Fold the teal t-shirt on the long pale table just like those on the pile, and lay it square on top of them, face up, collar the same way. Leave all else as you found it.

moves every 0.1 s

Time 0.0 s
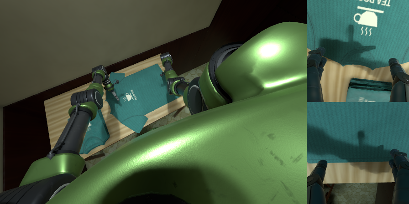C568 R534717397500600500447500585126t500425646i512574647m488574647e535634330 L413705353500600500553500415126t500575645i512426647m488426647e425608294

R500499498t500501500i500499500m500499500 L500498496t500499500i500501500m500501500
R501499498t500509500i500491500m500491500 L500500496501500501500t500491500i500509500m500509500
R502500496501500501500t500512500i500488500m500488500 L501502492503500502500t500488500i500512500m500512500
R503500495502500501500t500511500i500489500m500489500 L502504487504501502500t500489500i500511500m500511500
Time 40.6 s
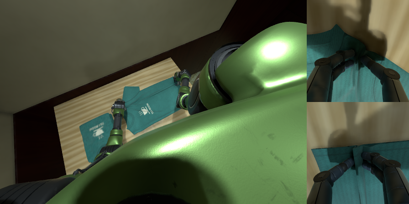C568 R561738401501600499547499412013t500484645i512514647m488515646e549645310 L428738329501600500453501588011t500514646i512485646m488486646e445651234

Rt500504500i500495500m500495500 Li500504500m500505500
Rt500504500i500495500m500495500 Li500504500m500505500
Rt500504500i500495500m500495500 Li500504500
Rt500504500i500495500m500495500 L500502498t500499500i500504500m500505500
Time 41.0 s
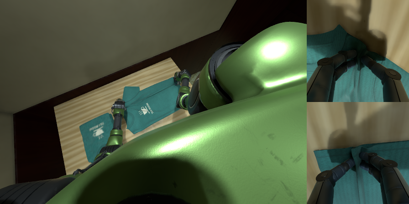C568 R561738401501600499547499412005t500488645i512510647m488510647e549646310 L428738329501600499453501588009t500516646i512489646m488490646e445651234

Rt500504500i500495500m500495500 Li500504500
Rt500505500i500494500m500495500 L500503498i500504500m500505500
Rt500499500i500494500m500494500 Li500504500m500505500
Ri500496499m500494499 Li500505500m500505500
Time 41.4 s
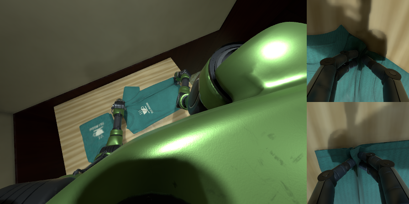C568 R561737401501600499547499412002t500488646i512507648m488508648e549645310 L428738329501600500453501588006t500516646i512493647m488493647e445651234

Rt500506498i500494498m500495498 Li500505500m500505500
R499503499t500518492i500487494m500488494 Li500505500m500501500
Rt500528485i500480489m500481489 Li500505500
Rt500529482i500477487m500478487 Lt500492497i500505498m500505498
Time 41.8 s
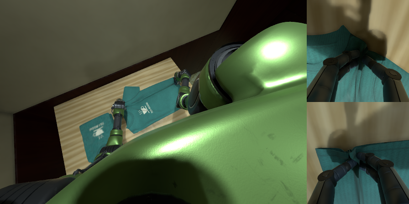C568 R561738401501600499547499412000t500491645i512505646m488505646e549645310 L428737329501600499453501588005t500517646i512496647m488494647e445651234

Rt500528483m500479488 L500503498t500481491i500512493m500514493
R500503498 Lt500471484i500519488m500522488
Ri500479488 Lt500469483i500521487m500523487
Li500521488
Lt500471484
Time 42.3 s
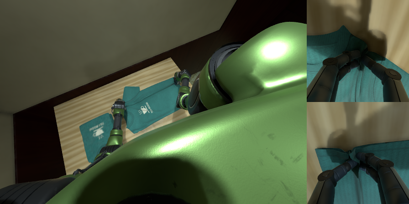C568 R561738401501600499547499412000t500491644i512505646m488505646e549645310 L428738329501600500453501588001t500515645i512497646m488497646e445651234

L500503498
hold
hold
L500504497
hold
R500504498
L500503497
R500503498
hold
hold
L500504497
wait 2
L500503497
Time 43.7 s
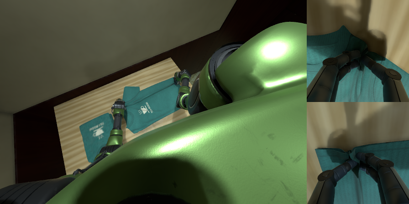C568 R561738401501600499547499412000t500491644i512505646m488505646e549645310 L428738329501600500453500588001t500515645i512497646m488497646e445651234

hold
R500504498
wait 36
R500501497 L501501497499499500500
R500499497 L501499496498499500500
R500497496499500499500 L502496495498499499500
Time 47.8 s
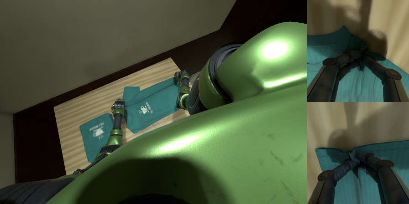C568 R561738400501600499547499412000t500491644i512505646m488505646e549646309 L428737329500600499453501588001t500515645i512497646m488497646e445651233

R501494496 L502494494498499499500m500521488
R501492495499500499500 L502491493498500499500
R502490495498500499500 L502489494498500499500
R502489494 L503488493498500499500
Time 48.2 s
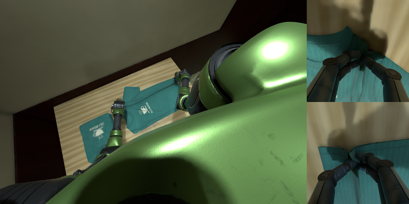C568 R561735399502600497547496412000t500491644i512504646m488505646e549646307 L429735327502600497453504588001t500515645i512497646m488497646e446651231

R503488494498501499500 L504487491498500499500
R504487492498500499500 L505485489497500499500
R505485491497500498500 L506483487497500498500
R505484490497500498500 L507480487497500498500i500511493
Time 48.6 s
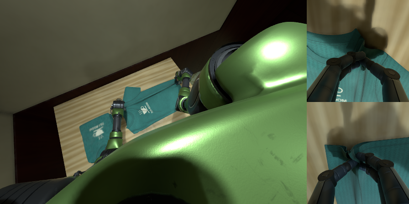C568 R563731396503600494547493412000t500491644i512504646m488505646e548647305 L430730324503600494453507588000t500511644i512506641m488499645e446651228

R505484489497500498500 L506481487497500498500
R505484490497500498500 L506481487496500498500
R505484489496500498500 L506480486496500498500
R506483488 L508478485496500498500
